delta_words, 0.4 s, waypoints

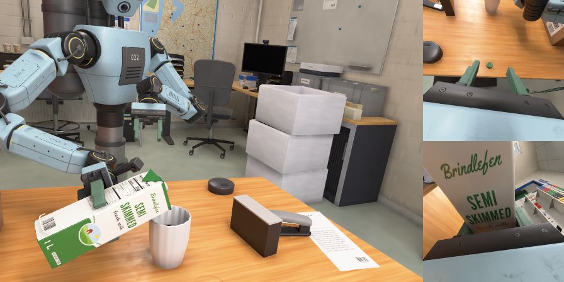R -160 314 510, 37 6 -93, -25 -95 -16, 66. L -176 298 982, 14 65 -75, -98 1 -17, 60. Camera 445, 3 29 96, 100 -9 0

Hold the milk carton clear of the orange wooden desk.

R left 2 up 6 tipnear 2 tipleft 3 close 6 L away 1
